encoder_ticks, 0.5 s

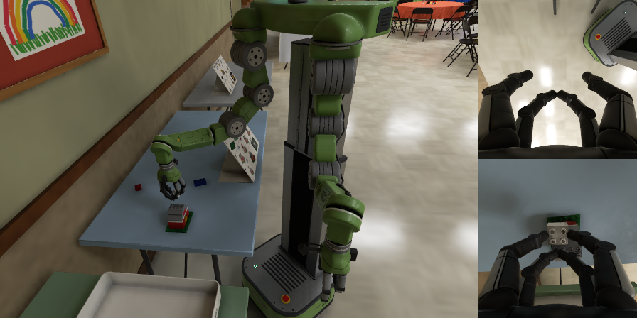R joints 9 -13 50 57 141 116 -1, 476 -261 886, 0 -1 -100, -69 72 -1, 25, tips 18 -19 146, 18 22 146, -18 5 147, -18 -4 147. L joints 46 -9 33 93 110 160 107, 335 462 975, 0 0 -100, -72 -69 0, 76, tips 18 46 147, 18 -46 146, -18 -8 147, -18 8 147. Torso joints 839. Base. Camera 770 716 1680, -47 -70 -54, -81 58 -6
2149,1898,2621,2702,3649,3369,2033,25,18,-19,146,18,22,146,-18,5,147,-18,-4,147,2576,1950,2426,3101,3299,3865,3269,76,18,46,147,18,-46,146,-18,-8,147,-18,8,147,839,0,0,2048

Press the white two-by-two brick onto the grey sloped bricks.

2064,1962,2584,2667,3662,3356,2084,10,18,4,135,18,-13,129,-18,-30,122,-18,30,123,2577,1949,2427,3101,3300,3866,3268,76,18,46,147,18,-46,147,-18,-8,147,-18,7,147,839,0,0,2048
